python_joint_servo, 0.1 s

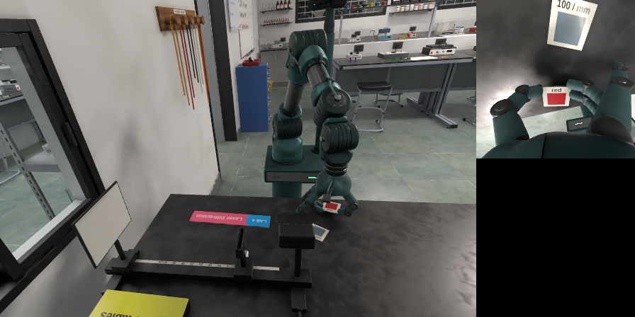R joints -13 31 97 0 52 121, 579 127 916, 0 0 -100, -31 -95 0, 40, tips 0 -30 128, 35 90 139, 12 25 130, -12 30 131, -35 91 139. Camera 1201 -7 1437, -86 -19 -47, -17 98 -9
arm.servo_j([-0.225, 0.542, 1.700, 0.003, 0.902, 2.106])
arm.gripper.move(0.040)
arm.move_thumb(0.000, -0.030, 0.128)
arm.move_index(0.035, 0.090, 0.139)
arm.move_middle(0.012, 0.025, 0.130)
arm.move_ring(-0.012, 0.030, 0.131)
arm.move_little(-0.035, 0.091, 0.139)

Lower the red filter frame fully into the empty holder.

arm.servo_j([-0.223, 0.538, 1.694, 0.000, 0.913, 2.107])
arm.gripper.move(0.025)
arm.move_thumb(0.000, -0.026, 0.127)
arm.move_index(0.035, 0.086, 0.142)
arm.move_ring(-0.012, 0.025, 0.129)
arm.move_little(-0.035, 0.089, 0.140)
